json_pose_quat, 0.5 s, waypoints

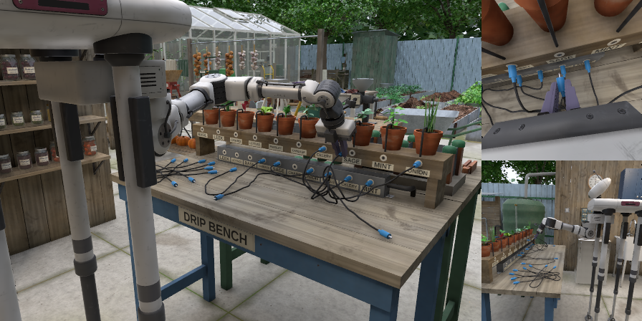R 805 -238 149, 50 1 -86, 2 -100 0, 13. Base. Camera -272 -782 438, 71 65 -26, 67 -74 -1
{"arm": {"position": [0.805, -0.238, 0.149], "rotation": [0.004, -0.965, -0.010, -0.261], "gripper": 0.013}, "base": [0.000, 0.000, 0.000]}

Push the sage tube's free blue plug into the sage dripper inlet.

{"arm": {"position": [0.816, -0.238, 0.142], "rotation": [0.003, -0.965, -0.007, -0.262], "gripper": 0.000}}
